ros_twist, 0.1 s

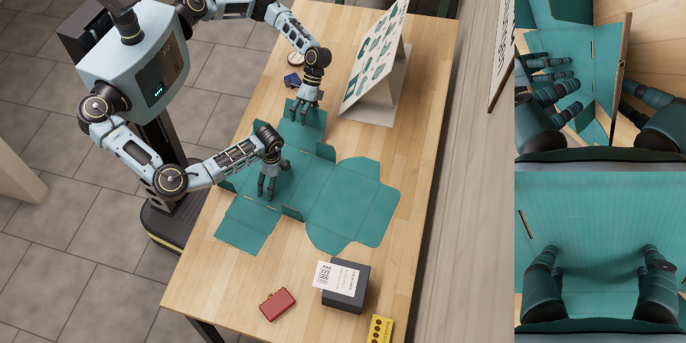R 481 -27 815, 0 0 -100, 1 100 0, 112, tips 18 -66 131, 19 66 131, -19 66 131, -19 -67 131. L 475 190 863, 0 -61 -79, 0 79 -61, 47, tips 19 32 115, 19 -31 115, -19 -32 115, -19 32 116. Base. Camera 931 -696 2119, -33 43 -84, 87 47 -10

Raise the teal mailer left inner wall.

right_twist: {linear: {x: 0.000, y: 0.000, z: 0.000}, angular: {x: 0.00, y: 0.00, z: 0.00}}
right_gripper: {position: 0.102}
right_thumb: {thumb_x: 0.000, thumb_y: 0.000, thumb_z: 0.000}
right_index: {index_x: 0.000, index_y: 0.000, index_z: 0.000}
right_middle: {middle_x: 0.000, middle_y: 0.000, middle_z: 0.000}
right_ring: {ring_x: 0.000, ring_y: 0.000, ring_z: 0.000}
left_twist: {linear: {x: 0.004, y: -0.123, z: 0.101}, angular: {x: 0.00, y: 0.00, z: 0.00}}
left_gripper: {position: 0.047}
left_thumb: {thumb_x: 0.000, thumb_y: 0.000, thumb_z: 0.000}
left_index: {index_x: 0.000, index_y: 0.000, index_z: 0.000}
left_middle: {middle_x: 0.000, middle_y: 0.000, middle_z: 0.000}
left_ring: {ring_x: 0.000, ring_y: 0.000, ring_z: 0.000}
cmd_vel: {linear: {x: 0.000, y: 0.000}, angular: {z: 0.00}}
